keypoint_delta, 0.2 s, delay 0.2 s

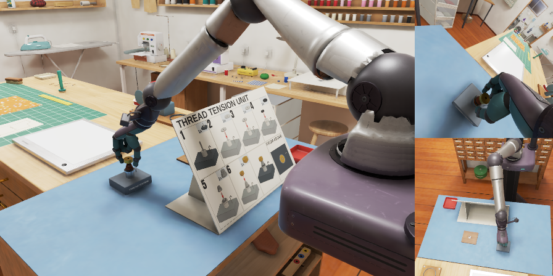R -238 459 907, 2 100 -2, -88 2 47, 22, tips 15 21 124, 15 73 125, 6 44 74, -10 40 66, -22 39 59. Base. Camera 546, 0 39 92, 100 1 0

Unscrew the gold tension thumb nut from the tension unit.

R501494503472500486522499518t500500500i499499500m500500500r500500500l501500501 B500500500
